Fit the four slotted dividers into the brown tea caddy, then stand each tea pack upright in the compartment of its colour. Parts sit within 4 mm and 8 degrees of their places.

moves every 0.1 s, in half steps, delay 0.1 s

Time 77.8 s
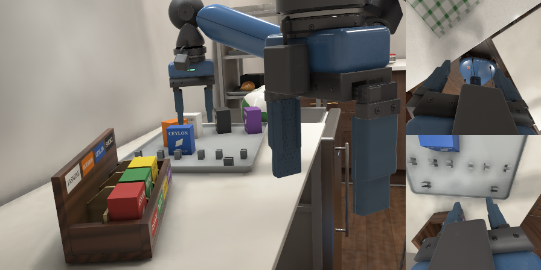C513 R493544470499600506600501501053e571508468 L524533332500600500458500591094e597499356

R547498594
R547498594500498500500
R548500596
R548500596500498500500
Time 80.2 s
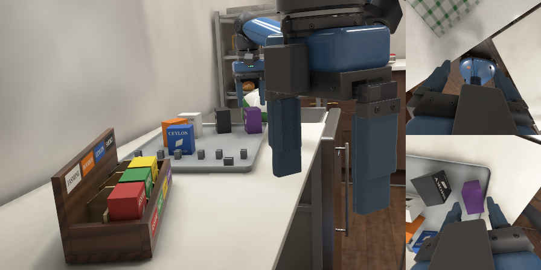C513 R533551550501600500600499507056e579508488 L524533333500600500458500591094e597499356

R500520500500500500483
R500510500
R500504500
hold
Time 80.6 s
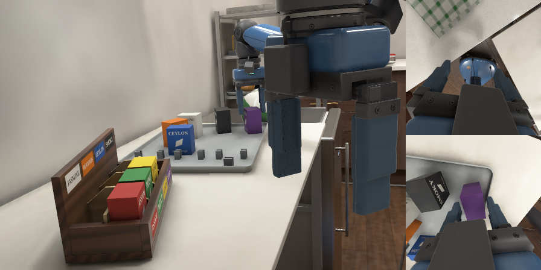C513 R533556550501600500600499507056e580508487 L524533333500600500458500591094e597499356

hold
hold
hold
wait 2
R502478500502500501500
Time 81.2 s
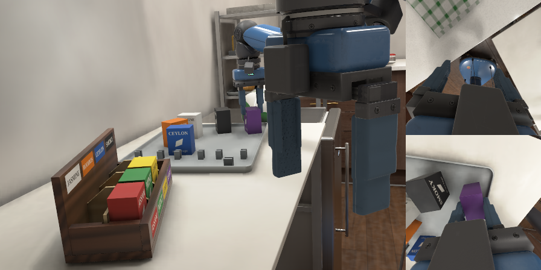C513 R533556550501600500600499507041e580508487 L524533333500600500458500591094e597499356

R501454498505500505500
R502434493508500506500
R501424487508500506500
R488432466508500508500
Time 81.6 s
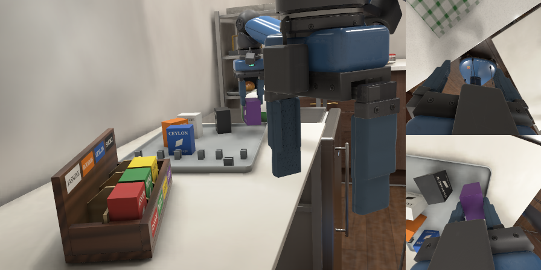C513 R533547550497600504600502507041e581509486 L524533333500600500458500591094e597499356

R472448443508502508500
R461468423504502507500
R454486412501502506500
R450496411499502504500
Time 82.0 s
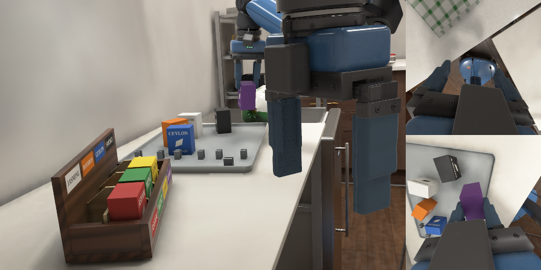C513 R528535538491599509599508507041e583510480 L524533333500600500458500591094e597499356

R450498411497502505500
R450498411495502505500
R450498413495502505500
R450498413495502503500
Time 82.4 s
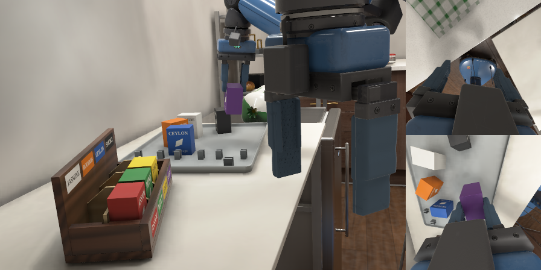C513 R518534521489599509599511505041e584511474 L524533332500600500458500591094e597499356

R448498412495502503500
R446498412495502503500
R448498412494502501500
R446498412494502501500
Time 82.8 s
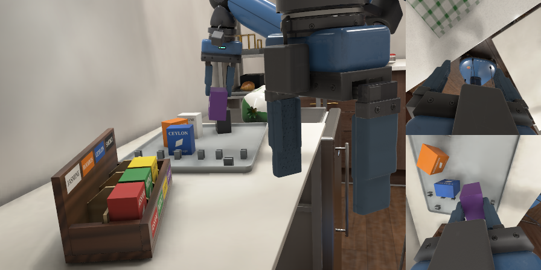C513 R506534499486599506599514503041e582510472 L524533333500600500458500591094e597499356

R446496412494502499500
R446496412494502499500
R446498412494502499500
R446498412495502497500
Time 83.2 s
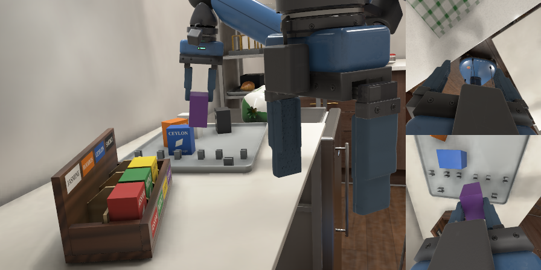C513 R494533479487599502599513501041e574509470 L524533333500600500458500591094e597499356

R444496413497502495500
R444494411497502495500
R444496411496502493500
R444498415498502490500
